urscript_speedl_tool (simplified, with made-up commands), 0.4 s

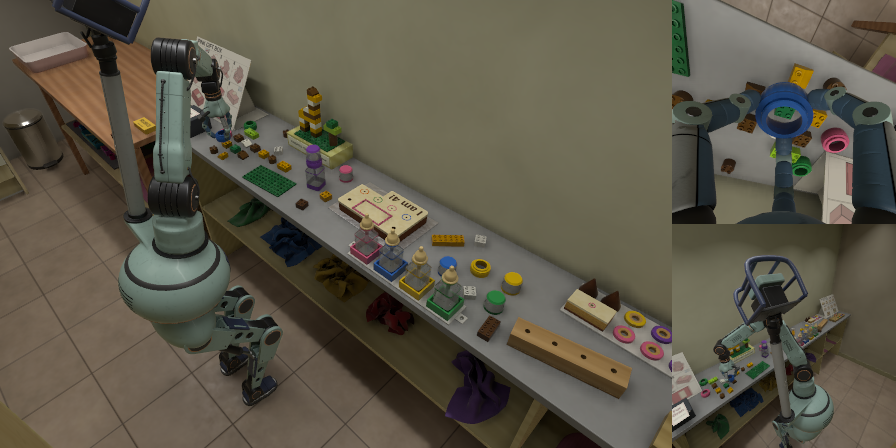R -472 889 1516, 0 100 0, -59 0 81, 49, tips 0 -32 146, 29 16 146, -28 16 146. Base. Camera 1001, -3 67 74, 100 5 0

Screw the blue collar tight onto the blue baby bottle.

speedl(in_tool([-0.028, -0.233, -0.029, -0.01, 0.01, -0.14]), a=5)
rq_move(193)
set_thumb([0.000, 0.000, 0.000])
set_index([0.000, 0.000, 0.000])
set_middle([0.000, 0.000, 0.000])
set_base([0.000, 0.000, 0.000])
